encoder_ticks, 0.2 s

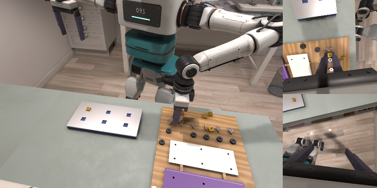R joints 118 80 -88 128 -66 110 -127, 299 -329 230, 0 0 -100, 0 -100 0, 128. L joints 110 66 -122 116 -89 74 -21, 396 318 37, 0 0 -100, -93 -36 0, 17. Torso joints 318. Base. Camera 857 422 587, -64 -38 -67, -51 86 0
3394,2953,1048,3508,1293,3296,605,128,3295,2800,656,3367,1035,2886,1804,17,318,0,0,2048

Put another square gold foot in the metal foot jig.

3394,2953,1047,3507,1292,3296,604,128,3316,2770,685,3358,1074,2921,1818,0,318,0,0,2048
